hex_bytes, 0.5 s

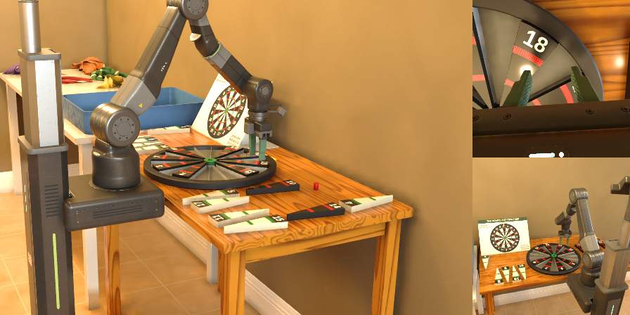R 82 624 2218, 0 100 1, 47 1 -88, 54. Base. Camera 700, 1 28 96, 100 -2 0

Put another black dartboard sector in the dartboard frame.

733E0382580080080081F800800800
